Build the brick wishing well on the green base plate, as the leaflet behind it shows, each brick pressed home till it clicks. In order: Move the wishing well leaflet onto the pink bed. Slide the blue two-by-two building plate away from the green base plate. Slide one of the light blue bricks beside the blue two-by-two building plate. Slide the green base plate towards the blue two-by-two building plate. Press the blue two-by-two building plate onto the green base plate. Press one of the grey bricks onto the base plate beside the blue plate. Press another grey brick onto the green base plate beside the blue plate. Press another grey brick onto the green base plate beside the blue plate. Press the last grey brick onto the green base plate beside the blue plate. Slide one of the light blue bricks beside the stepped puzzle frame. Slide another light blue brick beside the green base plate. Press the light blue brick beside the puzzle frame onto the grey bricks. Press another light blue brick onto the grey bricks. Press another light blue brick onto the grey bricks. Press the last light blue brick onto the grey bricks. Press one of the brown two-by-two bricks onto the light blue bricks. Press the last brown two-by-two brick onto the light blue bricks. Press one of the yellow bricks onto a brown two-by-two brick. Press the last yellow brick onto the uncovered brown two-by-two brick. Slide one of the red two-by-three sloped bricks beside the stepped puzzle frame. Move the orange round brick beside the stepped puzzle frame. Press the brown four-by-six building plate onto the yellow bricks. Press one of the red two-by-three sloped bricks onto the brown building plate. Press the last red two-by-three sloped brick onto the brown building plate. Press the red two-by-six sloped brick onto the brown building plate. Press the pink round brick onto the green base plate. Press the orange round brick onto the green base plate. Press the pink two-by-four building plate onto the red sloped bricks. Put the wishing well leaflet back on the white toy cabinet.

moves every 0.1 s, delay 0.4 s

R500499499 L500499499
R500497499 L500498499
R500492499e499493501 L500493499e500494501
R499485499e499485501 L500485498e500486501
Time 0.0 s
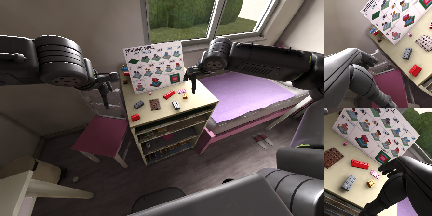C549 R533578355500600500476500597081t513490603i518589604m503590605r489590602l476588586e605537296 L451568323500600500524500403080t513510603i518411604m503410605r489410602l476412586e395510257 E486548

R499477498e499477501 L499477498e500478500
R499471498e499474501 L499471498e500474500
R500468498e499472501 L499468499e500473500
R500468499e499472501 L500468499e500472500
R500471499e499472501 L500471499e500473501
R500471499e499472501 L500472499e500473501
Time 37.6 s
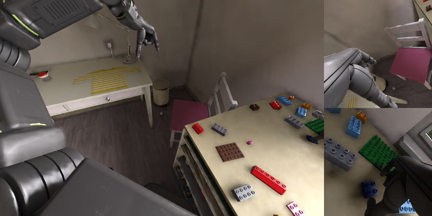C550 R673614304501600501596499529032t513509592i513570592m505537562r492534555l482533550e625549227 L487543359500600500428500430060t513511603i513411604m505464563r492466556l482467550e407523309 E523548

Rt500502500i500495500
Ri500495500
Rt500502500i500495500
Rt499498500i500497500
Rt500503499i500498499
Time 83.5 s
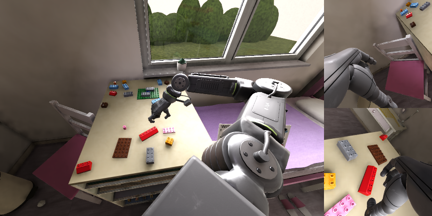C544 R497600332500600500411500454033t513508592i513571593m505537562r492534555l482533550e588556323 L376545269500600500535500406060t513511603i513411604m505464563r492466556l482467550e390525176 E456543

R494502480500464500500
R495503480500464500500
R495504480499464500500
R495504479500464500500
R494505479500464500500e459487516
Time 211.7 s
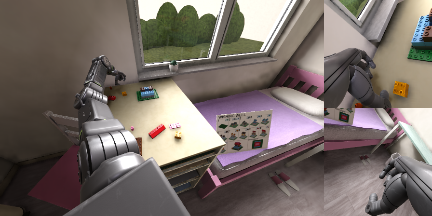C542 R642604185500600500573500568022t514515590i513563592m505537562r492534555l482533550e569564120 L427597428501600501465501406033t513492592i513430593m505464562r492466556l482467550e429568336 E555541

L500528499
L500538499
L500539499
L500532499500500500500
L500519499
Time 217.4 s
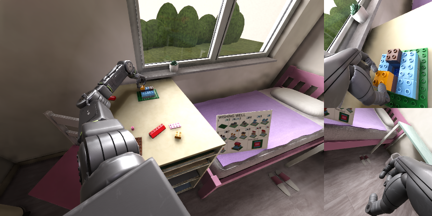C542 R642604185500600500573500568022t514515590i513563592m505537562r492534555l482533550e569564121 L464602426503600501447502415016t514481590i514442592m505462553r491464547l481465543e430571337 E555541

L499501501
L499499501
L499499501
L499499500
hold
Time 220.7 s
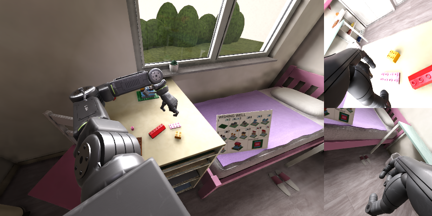C542 R642604185500600500573500568022t514515590i513563592m505537562r492534555l482533550e569564120 L511602350500600500423500563033t513492592i513429593m505464562r491466556l482467550e427566335 E555541

L508516484
hold
hold
L499500499
hold
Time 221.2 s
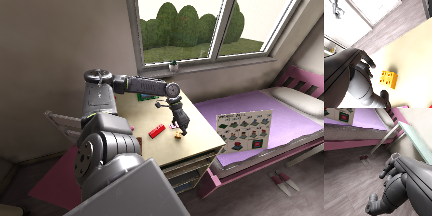C542 R642604185500600500573500568022t514515590i513563592m505537562r492534555l482533550e569564120 L521613333500600500449500586033t513492592i513429593m505464562r491466556l482467550e440553344 E555541

L499500499t501497499i500503499
L499505500t501495499i500505499
L498509500
L498510500t500497499i500504499e503496501
L498508500t500495500i500505500e503495501
L499505500t500496500i500505500e503495501
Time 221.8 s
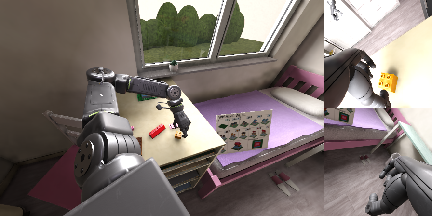C542 R642604185500600500573500568022t514515590i513563592m505537562r492534555l482533550e569564120 L522614331500600499450501586032t513491592i513430592m505464562r491466556l482467550e442551344 E555541

L499504499i500505500e503498501
L499502499i501505500e500498500
Lt501499500i501505500
Lt501498500i501505500
Lt500499500i500501500
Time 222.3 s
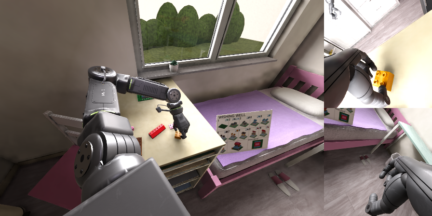C542 R642604185500600500573500568022t514515590i513563592m505537562r492534555l482533550e569564120 L521618332500600499450501586020t513484591i514438592m505464562r491466556l482467550e443550345 E555541

Lt500497499i500503499m500500499r500500499l501500499
L499499501t500496498i500504498m500500498r500500497l501500498
L497491504500499499500t500495498i501505498m500500497
L495482510500496499500i501506498l500500498
L490472522500489500500m500500498r500500498l500500498
L484466534500482500500t500495498i501507497m500500498r500500498
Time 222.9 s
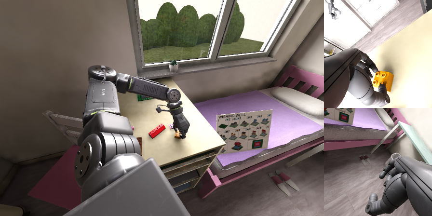C542 R642604185500600500573500568022t514515590i513563592m505537562r492534555l482533550e569564120 L521618331500600499450501586017t514483591i514442592m505464562r491466556l482467550e443550345 E555541

L479466544500475500500e470535482
L476470550500471500500t500494498i501509497m500500497r500500498l500499498e475532482
L475475554500467501500
L475479554500465501500t500492497i502510496m500500498r500500498
L476483553501464501500m500500498r500499498l500499498e487513488
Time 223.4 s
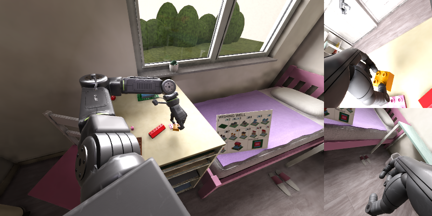C542 R642604185500600500573500568022t514515590i513563592m505537562r492534555l482533550e569564120 L519610338501600499441501580016t514481591i514442592m505463558r491466552l482467547e436556342 E555541

L477487551501464501500e488504490
L477489550501463501500
L478491549501463500500m500499499r500499499
L478492549501464500500
L478494549501464500500
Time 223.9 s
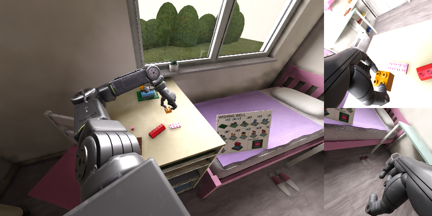C542 R642604185500600500573500568022t514515590i513563592m505537562r492534555l482533550e569564120 L508599363501600499408501539016t514481591i514442592m505463555r492466549l482465544e427568335 E555541

L478495549500464501500
L477496550501463500500
L477497552501463500500
L476499554501464500500
L475501556501464501500
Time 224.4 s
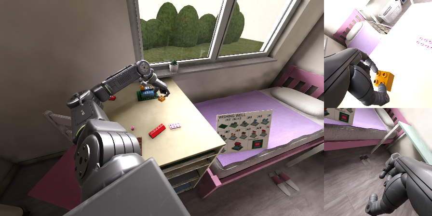C542 R642604185500600500573500568022t514515590i513563592m505537562r492534555l482533550e569564120 L500596382501600500400501492016t514481591i514442592m505462553r492465548l482465543e425569332 E555541

L474503558501465501500
L474505558502468501500
L475507556502472501500
L479508548502478501500
L484508537501484501500
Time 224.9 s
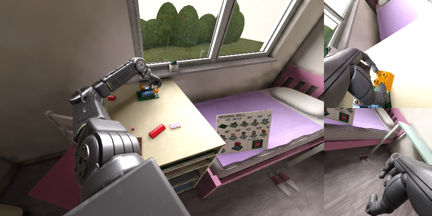C542 R642604185500600500573500568022t514515590i513563592m505537562r492534555l482533550e569564120 L489595407501600499422500438016t514481591i515442592m505462553r492465548l482465543e427566334 E555541

L490504522
L495502510502496500500
hold
hold
hold
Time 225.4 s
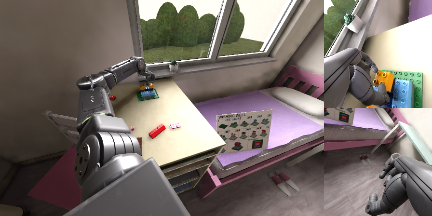C542 R642604185500600500573500568022t514515590i513563592m505537562r492534555l482533550e569564120 L480599427500600499448500415016t514481591i515442592m505462553r492465548l482465543e435556341 E555541

L499501500500498499500
L499502499501496497500
L498502499501496497500
L499501499
L499501499
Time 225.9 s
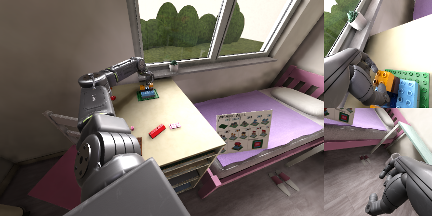C542 R642604185500600500573500568022t514515590i513563592m505537562r492534555l482533550e569564120 L479599429500600501450501414016t514481591i515442592m505462553r492465548l482465543e436555341 E555541

L500502499
L501502500
hold
L499500500
hold
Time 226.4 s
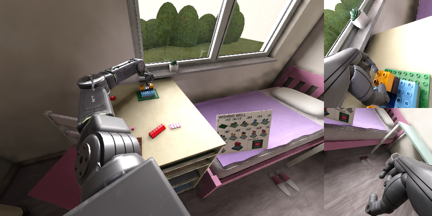C542 R642604185500600500573500568022t514515590i513563592m505537562r492534555l482533550e569564120 L479600429503600502453503412016t514481591i515442592m505462553r492465548l482465543e435556341 E555541

L498500498
L499501497
L499505498
L499510499
L499514500
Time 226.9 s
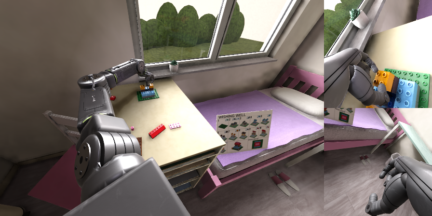C542 R642604185500600500573500568022t514515590i513563592m505537562r492534555l482533550e569564120 L479601429503600502453503412016t514481591i515442592m505462553r492465548l482465543e435556341 E555541

L499517500
L499515501
L499514501
L498509501
L498503501
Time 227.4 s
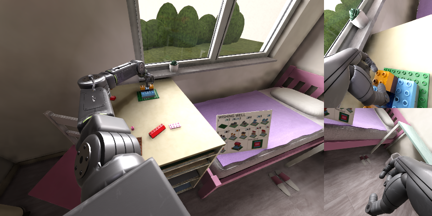C542 R642604185500600500573500568022t514515590i513563592m505537562r492534555l482533550e569564121 L479602430503600503453504412016t514481590i514441591m505462553r492465548l482465543e435556342 E555541

L499500501
L499498501
hold
hold
hold
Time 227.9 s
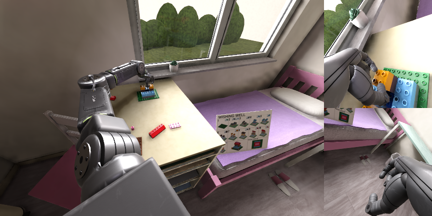C542 R642604185500600500573500568022t514515590i513563592m505537562r492534555l482533550e569564121 L479602430503600502453504412016t514481590i514441591m505462553r492465548l482465543e435556342 E555541

L499498500t501494498i501508497r500499499
L498496499t500498499i500503499r500500499
L494491499500498500500t500501500i500499500r500501500
L487487497500495500500t500502500i500498500r500500501
L475486496500487500500t500503500i500497500r500500501
L463490494499478500500i499495500m500501504r500501503l500500502
L458495494499471501500m500501506r500501503l500502504
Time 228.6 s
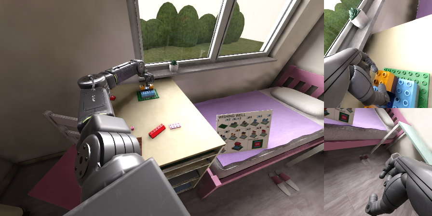C542 R642604185500600500573500568022t514515590i513563592m505537562r492534555l482533550e569564120 L479602429503600502453503412016t514481591i514442592m505462553r492464547l482465543e435556341 E555541

L458499494499468501500t500501500m500501506l501503504
L461503495500467501500m500500505r500500502l501501504
L462505495500466501500l500500502
L463509495499466501500r500500502
L464512495499466501500m500500501l500500501
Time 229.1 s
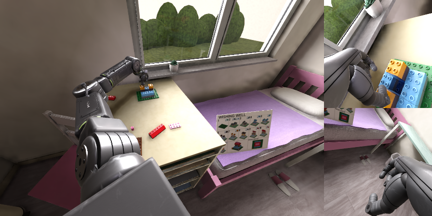C542 R642604185500600500573500568022t514515590i513563592m505537562r492534555l482533550e569564120 L468597428503600501473502404021t514484591i514437592m505463557r492466550l481465545e430563337 E555541

L464519495498467501500r500500502e498498499
L466524496499468502500
L472526496499474501500r500500502l500500501
L480523497500481501500
L488515498500489500500
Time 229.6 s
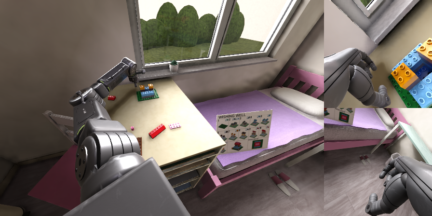C542 R642604185500600500573500568022t514515590i513563592m505537562r492534555l482533550e569564120 L453599426501600501518501402022t514485591i513436592m505464562r492466553l482467548e427568334 E555541

hold
Ll501500500
hold
hold
B496502501
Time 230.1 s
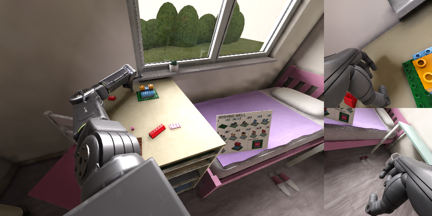C542 R642604185500600500573500568022t514515590i513563592m505537562r492534555l482533550e569564120 L441610425500600500554500416022t514485591i513436592m505464562r492466555l482467550e427568334 E555541

B485506504
L498500499500500500500 B470512508
B458516512
B454518513
B458516512
B470512508
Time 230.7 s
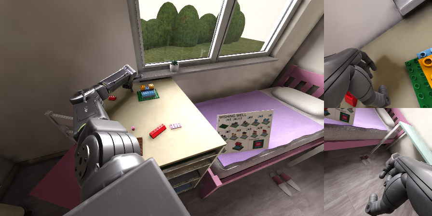C542 R641605184499600500573501568022t514515590i513563592m505537562r492534555l482533550e567564120 L440610425499600500557500418022t514485591i513436592m505464562r492466555l482467550e425567334 E555541

B486505504
hold
L505499500
hold
hold
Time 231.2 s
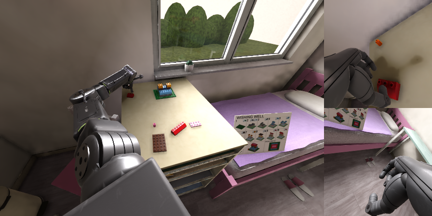C542 R643603185501600500573500568022t514515590i513563592m505537562r492534555l482533550e571564120 L442611425500600500556500417022t514485591i513436592m505464562r492466555l482467550e429568335 E555541

hold
hold
hold
L500500499t500498500i500503500
L500502499i500502499
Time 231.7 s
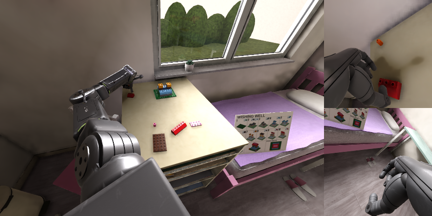C542 R642605185500600500573500568022t514515590i513563592m505537562r492534555l482533550e569564120 L440611425499600500557500418022t514485591i513436592m505464562r492466555l482467550e426567334 E555541

L499507498t500495499i501505498m500500499r500500499l500500499
L500509498t500498500i500501500m500500501r500501500l500501500
L500508499t500498499i500503499m500500499
L500504499t500501500i500500501m500500501l500500501
Lt500500499i500502500
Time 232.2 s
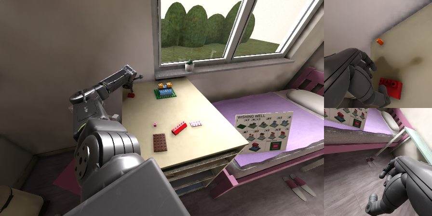C542 R642604185500600500573500568022t514515590i513563592m505537562r492534555l482533550e569564120 L441611425500600500557500418020t514483591i514438592m505464562r492466555l482467550e427568334 E555541

Lt500496499i500505499m500500498r500499498l500499498
Lt500499500i500501500m500499500r500499500l500500499
L499500499t500499501i500501501r500500501l500501500
L499504499t500497501i500504501m500500501l500500501
L498509499500499499500t501496501
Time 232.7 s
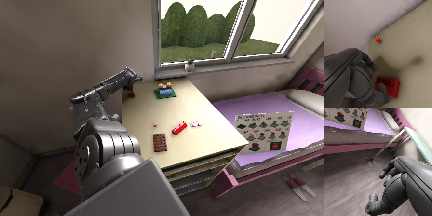C542 R642604185500600500573500568022t514515590i513563592m505537562r492534555l482533550e569564120 L441614425500600500557500418016t514481590i514441591m505464562r492467555l482467550e427568334 E555541

L499510499t501496500i501505500
L499508499t501497500i501505500
L500505500i501505500
Lt500498500i500505500
L500501499t499497500i500505500
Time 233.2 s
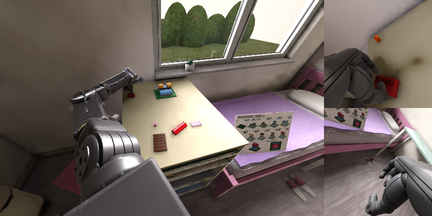C542 R642604185500600500573500568022t514515590i513563592m505537562r492534555l482533550e569564120 L441615425500600500557500418011t514478590i514445592m505463562r492466556l482467550e427568334 E555541

L499500499t500497500i501505500
Lt500496500i501505500
Lt500500499i500501499
Lt500497498i500503497m500500499r500500499l500500499
L500500499500501500500t501495497i501505496m500500497r500500497l500500498
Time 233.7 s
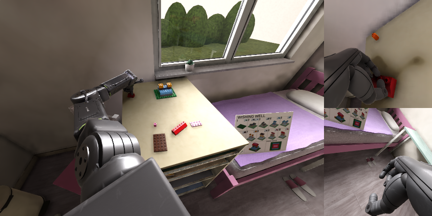C542 R642604185500600500573500568022t514515590i513563592m505537562r492534555l482533550e569564120 L441618425501600500557500418002t515473591i515453592m505463562r492466556l482467550e427568334 E555541

L504495498500505500500t501493497i501506497l501500498
L509489496500511500500t501495498i501505498m500500497l501500498
L514488494501520500500t500497499i500503499m500500497r500500498l501500498
L516491493501528500500r500500498
L516495494500533500500t500496498r500499498
L515497495500536500500i501504498l500499499e491507489
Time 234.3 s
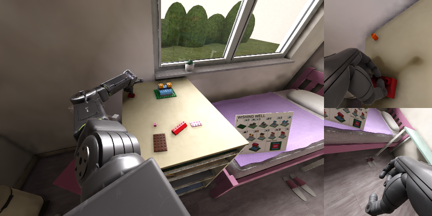C542 R642604185500600500573500568022t514515590i513563592m505537562r492534555l482533550e569564120 L441617424500600500555500416001t515472591i516455592m505463559r492466553l482467548e427569334 E555541

L514498495500536500500i501503498
L514498495500536500500
L514499494500536499500i500504498
L513499495500536499500i500503498
L513500495501536499500
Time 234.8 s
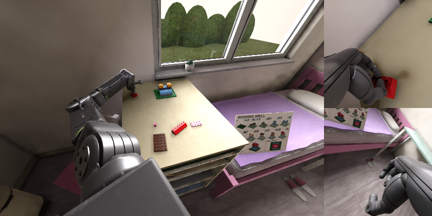C542 R642604185500600500573500568022t514515590i513563592m505537562r492534555l482533550e569564120 L448615422500600500514500401001t515472591i516455592m505463557r492466551l482466546e423573330 E555541

L513501495501536500500i501504497
L514502495500536500500t500495498i501505497m500500499r499499499l500500499
L515502495500536500500
L517504494500535500500t500494497m500499498r500499498l500500498
L516506494500531500500i501506497e512489513
